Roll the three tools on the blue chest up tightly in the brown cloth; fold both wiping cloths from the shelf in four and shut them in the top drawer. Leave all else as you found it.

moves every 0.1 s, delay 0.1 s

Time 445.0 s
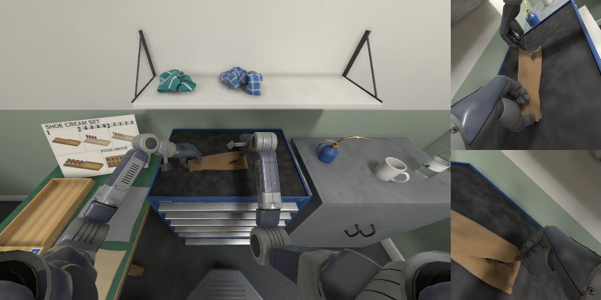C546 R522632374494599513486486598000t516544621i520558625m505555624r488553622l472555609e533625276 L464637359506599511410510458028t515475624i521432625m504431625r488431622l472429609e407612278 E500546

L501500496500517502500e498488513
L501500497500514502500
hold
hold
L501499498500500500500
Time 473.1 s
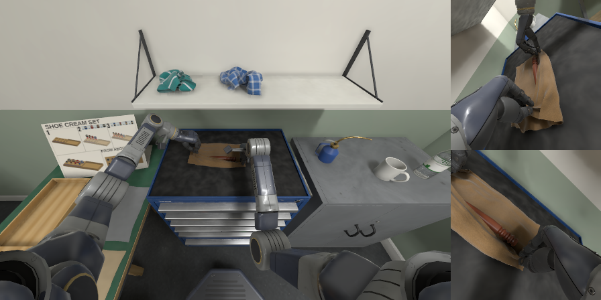C546 R523644370496600500496500600000t514538625i520550626m504549626r487547622l473549610e533626274 L464638382518598510403519483000t514460625i523450626m505454625r487453622l472451609e418596301 E500546

R501500500
hold
R501500500
R500500500
R500500500
R501500500
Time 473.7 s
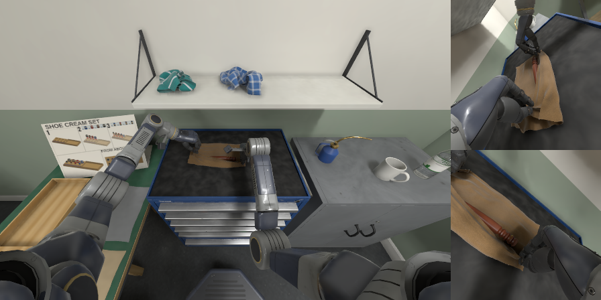C546 R523644370496600500497500600000t514538625i520550626m504550626r487547622l473549610e533626274 L464638382518598510403519483000t514460625i523450626m505454625r487453622l472451609e418596301 E500546

R501500500
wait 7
R501497499
R501494500
R501493500
R500493499
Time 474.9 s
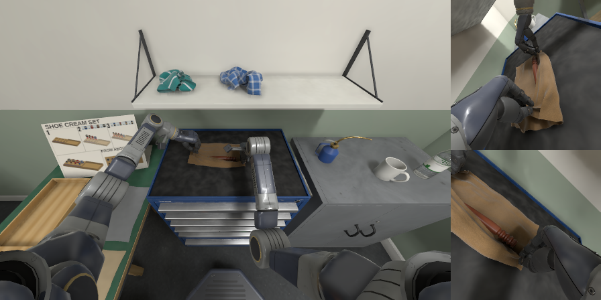C546 R523642370496600500497500600000t514538625i520550626m504550626r487547622l473549610e533625275 L464638382518598510403519483000t514460625i523450626m505454625r487453622l472451609e418596300 E500546

R500492499
R501493499
R501496499
R501498499
hold
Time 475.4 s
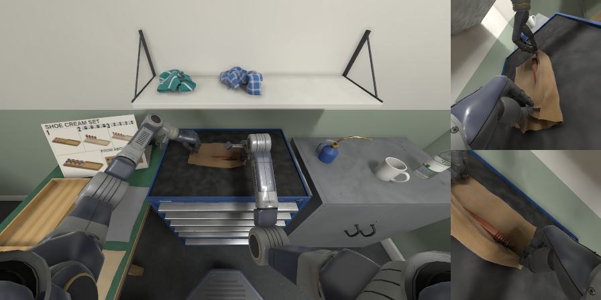C546 R523639370496600500497500600000t514538625i520550626m504550626r487547622l473549610e532625276 L464638382518598510403519483000t514460625i523450626m505454625r487453622l472451609e418596300 E500546

hold
hold
R501496500503500500500 L500497499501498499500
R502493502506500500500 L500495500501496497500
R502492502506500500500 L499495500501495497500
R502493503506500500500 L500495500501495497500
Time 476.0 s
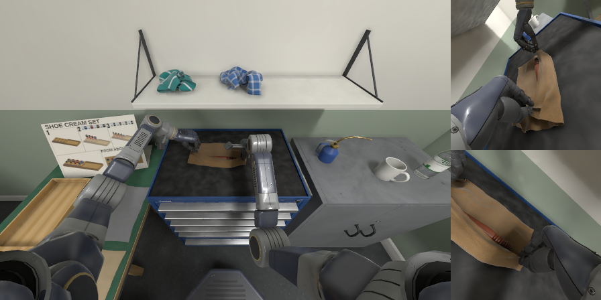C546 R523637372496600506497493600000t514538625i520550626m504550626r487547622l473549610e533626275 L464637383520597512405522478000t514460625i523450626m505454625r487453622l472451609e417598299 E500546

R502494505506500500500 L500495501501496497500
R502495505506500500500 L500496501501496496500
R502496506505500500500 L500496500501495496500
R501497506504500501500 L500496500501496497500
R501498503503500501500 L500497500
